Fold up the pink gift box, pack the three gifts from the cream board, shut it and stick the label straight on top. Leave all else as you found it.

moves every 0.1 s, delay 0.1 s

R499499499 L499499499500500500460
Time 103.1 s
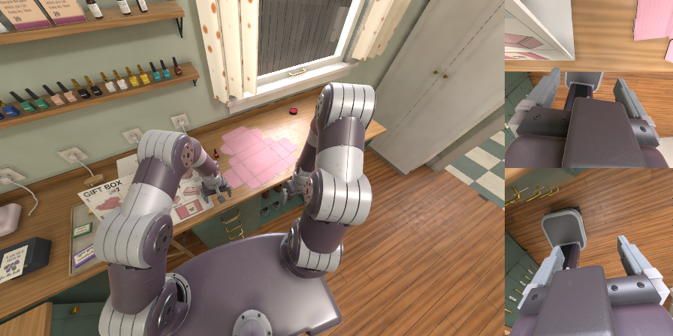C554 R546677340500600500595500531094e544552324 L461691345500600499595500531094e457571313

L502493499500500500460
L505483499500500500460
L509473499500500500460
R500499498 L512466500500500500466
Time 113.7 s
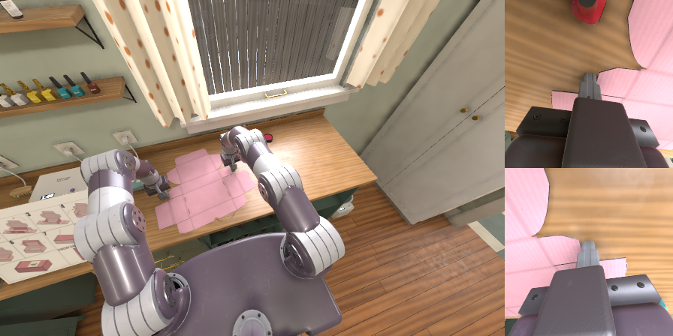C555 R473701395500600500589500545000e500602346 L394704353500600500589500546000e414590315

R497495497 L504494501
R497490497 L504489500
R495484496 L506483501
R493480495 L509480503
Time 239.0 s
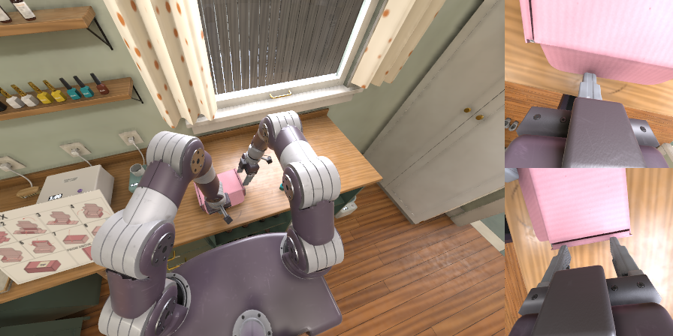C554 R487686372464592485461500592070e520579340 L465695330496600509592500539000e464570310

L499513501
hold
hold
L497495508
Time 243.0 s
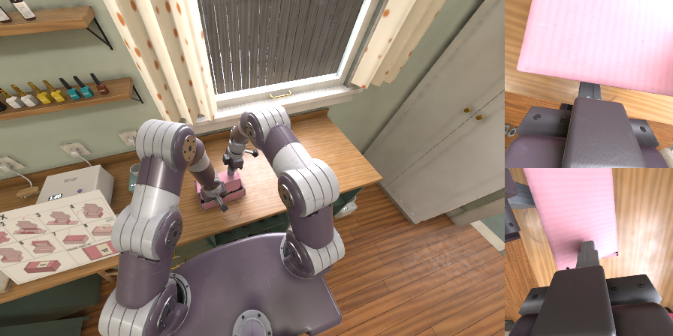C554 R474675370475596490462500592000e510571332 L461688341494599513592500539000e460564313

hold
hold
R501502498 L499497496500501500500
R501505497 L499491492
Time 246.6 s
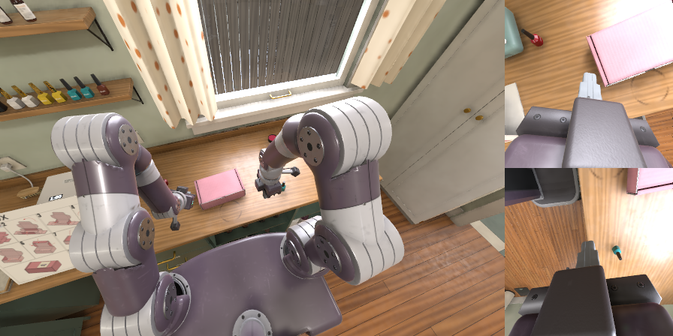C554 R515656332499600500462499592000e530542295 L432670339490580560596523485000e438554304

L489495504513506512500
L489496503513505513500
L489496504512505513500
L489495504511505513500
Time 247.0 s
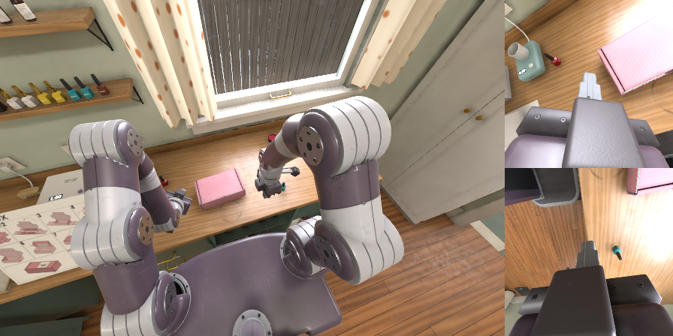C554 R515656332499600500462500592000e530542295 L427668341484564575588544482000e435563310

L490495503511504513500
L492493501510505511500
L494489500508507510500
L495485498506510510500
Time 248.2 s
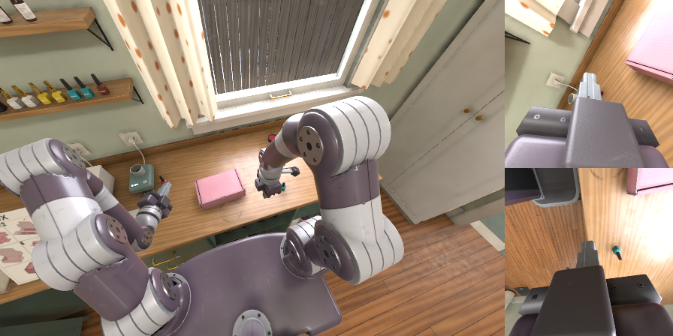C554 R515656332499600500462500592000e530542295 L419648339500531595542586471000e408564297

L496480494505514511500
L495480493505514511500
L493481491506514511500
L489484489507514509500
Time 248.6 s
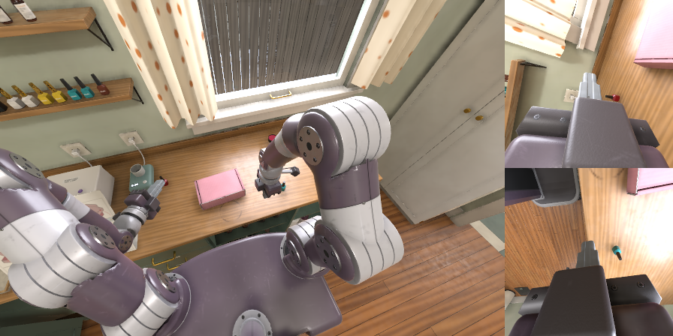C554 R515656332499600500462500592000e530542295 L417640337515525596520594472000e404556285

L486488487508513507500
L483492485509511505500
L482496485508509502500
L488499489505506500500
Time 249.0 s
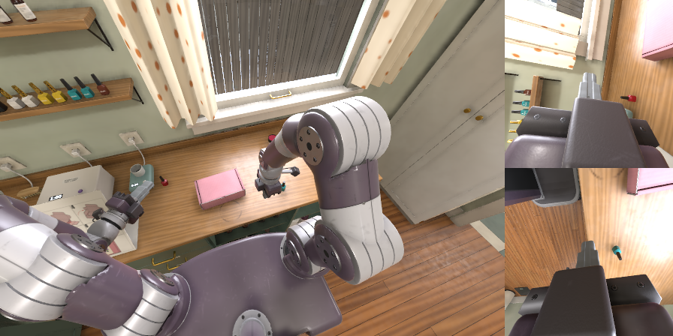C554 R515656332499600500462500592000e530542295 L411634332531516594505598482000e397556275

L496499496
L501499500501500500500
R502500500
hold
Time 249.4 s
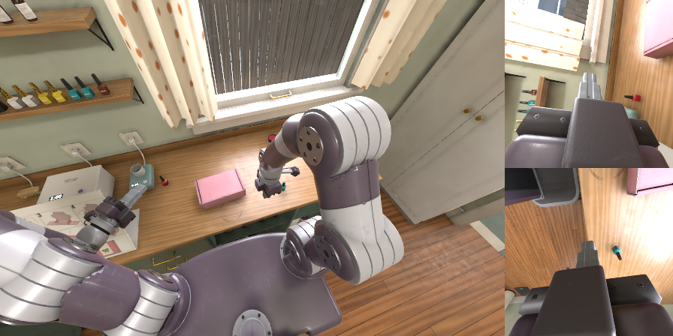C554 R515656332500600500462500592000e530542295 L408634329536511593504599487000e393559272

hold
L501499499
R502499500 L502498498
hold
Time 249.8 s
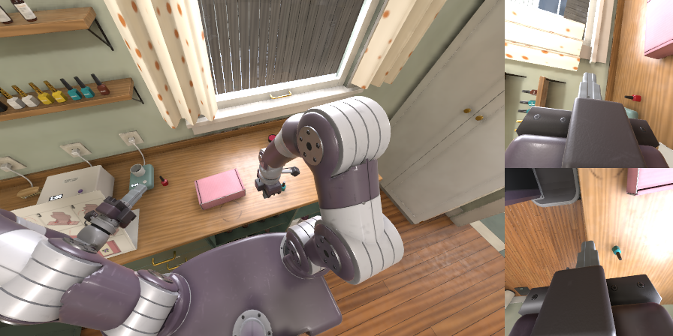C554 R515656332500600500462500592000e530542296 L408634329535511593504599487000e393559272

hold
hold
hold
B500502500
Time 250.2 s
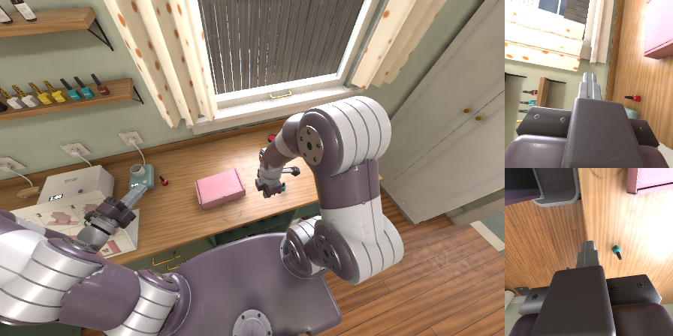C554 R515656332499600500462500592000e530542295 L408633329535511593504599487000e393558272

B500507500
B500514500
B500521500
B500527500
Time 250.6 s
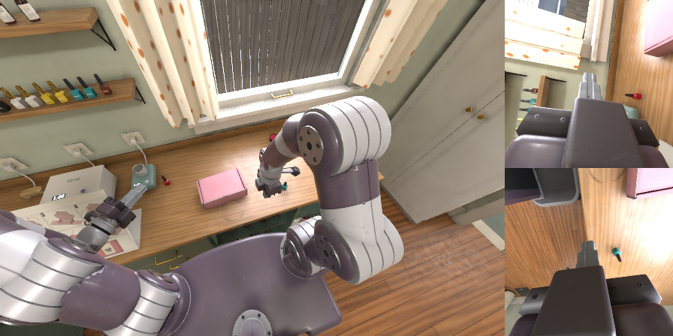C554 R514656332499600500462500592000e529542295 L408633329535511593504599487000e392558272

B500532500
B500538501
B500544501
B500549500
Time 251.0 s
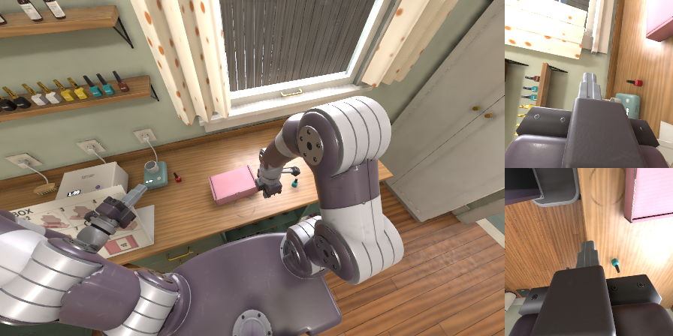C554 R515656332499600500462500592000e529542295 L408633329535511593504599487000e392558272

B500553500
B501558500
B501561500
B500564501
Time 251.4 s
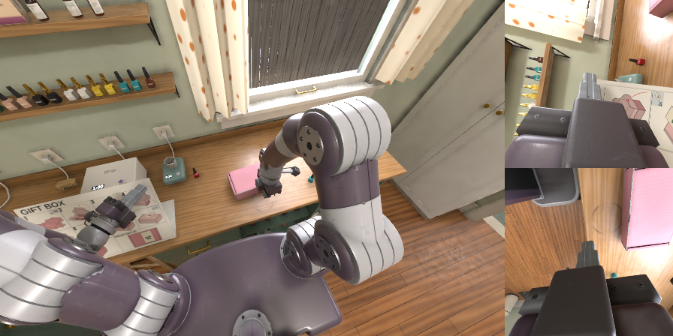C554 R515656332499600500462500592000e530542295 L408633329535511593504599487000e393558272

B500566501
B500568500
B500570500
B500570501
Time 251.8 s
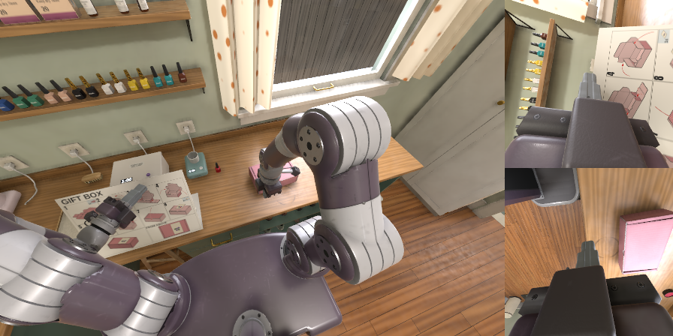C554 R515656332499600500462500592000e534542297 L408633329535511593504599487000e396558273

B500569501
B501570500
L502499500 B501570500
B500567501
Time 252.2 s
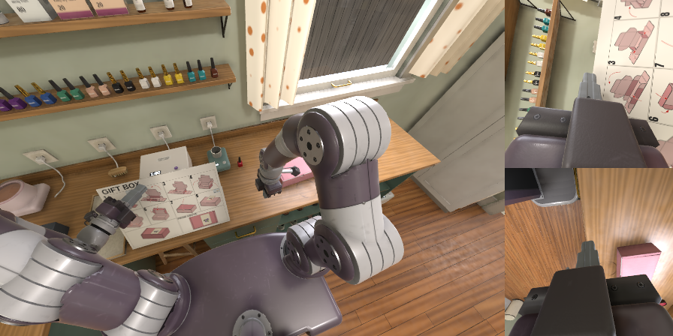C554 R515656332499600500462500592000e534542297 L408633329535511593504599487000e396558273

B500564501
B500561500
B500558500
B500554500
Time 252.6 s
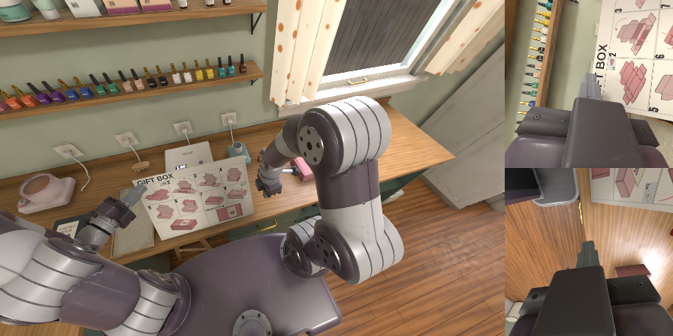C554 R515655332500600500462500592000e534542297 L408634329535511593504599487000e397558273

B500549500
B500544501
B500539501
B500533500
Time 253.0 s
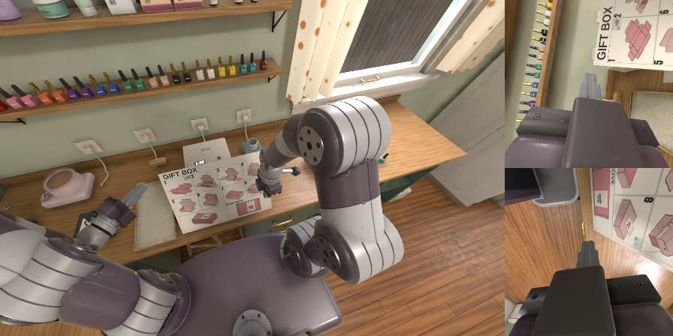C554 R516655333500600500462500592000e533542296 L408634329535511593504599487000e396558273

B500527500
B501521500
B501514500
R502500500 B500507500
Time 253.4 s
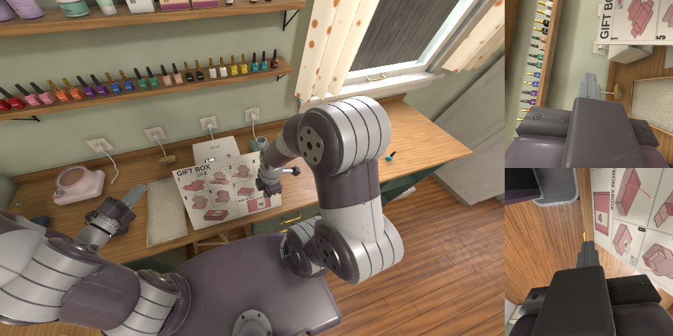C554 R516655333500600500462500592000e532542296 L409634329536511593504599487000e395558273

hold
hold
hold
hold
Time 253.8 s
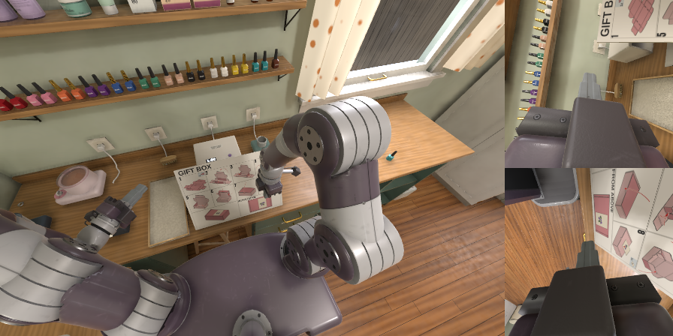C554 R515656332499600500462500592000e530542296 L408633329535511593504599487000e393558272

hold
L492503493
L483507486
L473511479
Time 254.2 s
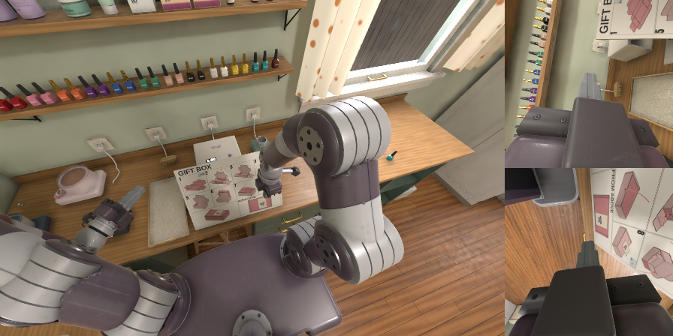C554 R515656332499600500462500592000e530542295 L404635326535511593504599487000e390560269

L466513475
L462515472
L461516471
L461516471
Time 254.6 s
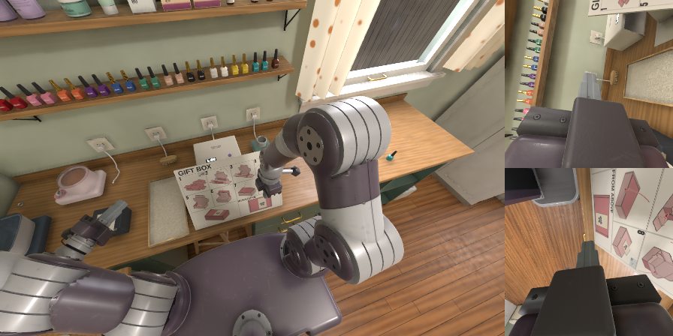C554 R515656332499600500462500592000e531542296 L390641316536510593504599487000e383566261

L461516471
L460516471
L461516472
L461516472
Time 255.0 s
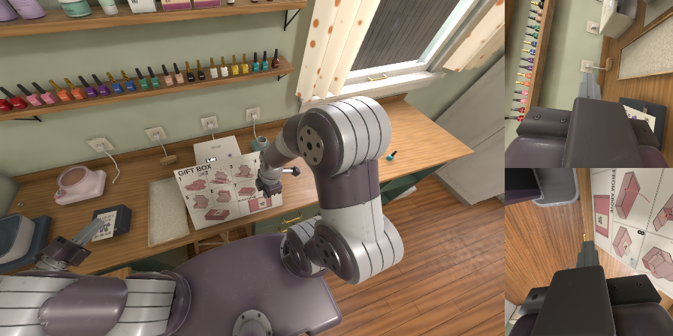C554 R515656332499600500462500592000e531542296 L370650301536510593504599488000e374579247

L460515472
L461515472
L463516473499499501500
L468516479
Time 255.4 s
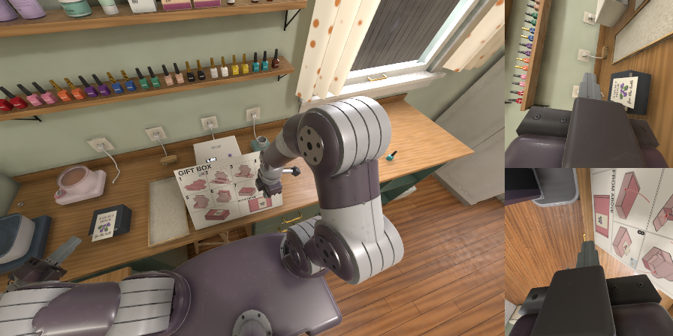C554 R515656332499600500462500592000e531542296 L355656290536510593504599487000e371590241

L476516486
L486518497
L495519506
L502519511
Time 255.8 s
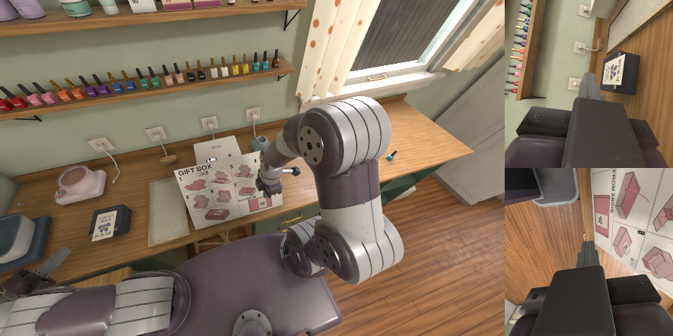C554 R515655333499600500462500592000e531542296 L346664285536511593504599487000e369604237

L505518513
L504511509500500500500
hold
hold
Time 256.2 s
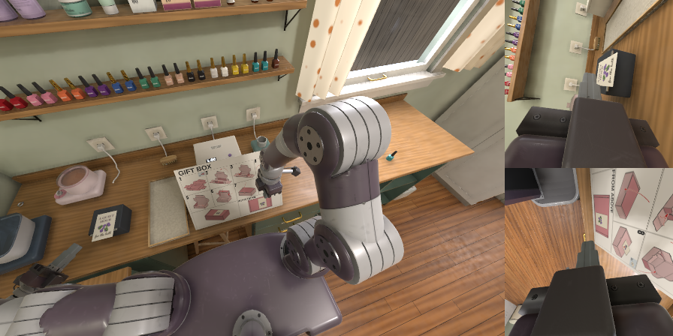C554 R515656332500600500462500592000e531542296 L347671289536511593504599487000e368610240

hold
hold
hold
L501499501
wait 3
